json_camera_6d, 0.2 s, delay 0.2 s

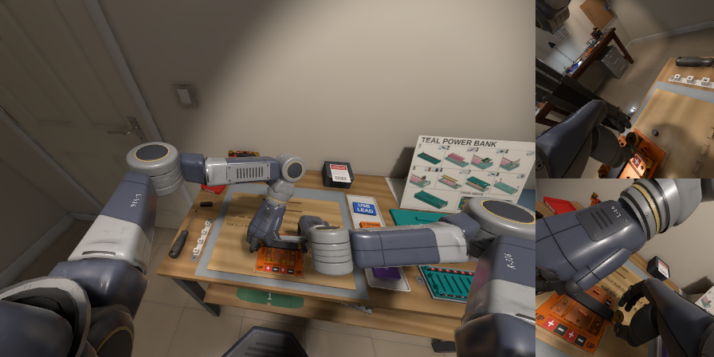R 105 189 529, 0 72 69, 13 -69 71, 27, tips 14 26 124, 24 68 125, 6 67 125, -10 42 56, -22 42 51. L -21 179 539, 0 72 69, 55 -58 60, 27, tips 16 -25 125, 24 -67 125, 7 -67 125, -10 -43 56, -22 -42 51. Base. Camera 1462, 0 -72 -69
{"right": {"position": [0.105, 0.189, 0.529], "rotation": [-0.992, -0.087, 0.091, 0.126, -0.689, 0.713], "gripper": 0.027, "thumb": [0.014, 0.026, 0.124], "index": [0.024, 0.068, 0.125], "middle": [0.006, 0.067, 0.125], "ring": [-0.010, 0.042, 0.056], "little": [-0.022, 0.042, 0.051]}, "left": {"position": [-0.021, 0.179, 0.539], "rotation": [-0.835, -0.383, 0.395, 0.551, -0.578, 0.602], "gripper": 0.027, "thumb": [0.016, -0.025, 0.125], "index": [0.024, -0.067, 0.125], "middle": [0.007, -0.067, 0.125], "ring": [-0.010, -0.043, 0.056], "little": [-0.022, -0.042, 0.051]}, "base": [0.000, 0.000, 0.000]}

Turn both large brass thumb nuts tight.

{"right": {"position": [0.107, 0.187, 0.525], "rotation": [-0.798, 0.420, -0.433, -0.603, -0.547, 0.581], "gripper": 0.029, "thumb": [0.015, 0.025, 0.124], "index": [0.024, 0.068, 0.125], "middle": [0.006, 0.068, 0.125], "ring": [-0.010, 0.041, 0.063], "little": [-0.021, 0.040, 0.057]}, "left": {"position": [-0.019, 0.177, 0.536], "rotation": [-0.982, 0.134, -0.136, -0.191, -0.680, 0.708], "gripper": 0.029, "thumb": [0.015, -0.025, 0.125], "index": [0.024, -0.068, 0.125], "middle": [0.007, -0.068, 0.125], "ring": [-0.010, -0.040, 0.063], "little": [-0.021, -0.040, 0.056]}, "base": [0.000, 0.000, 0.000]}
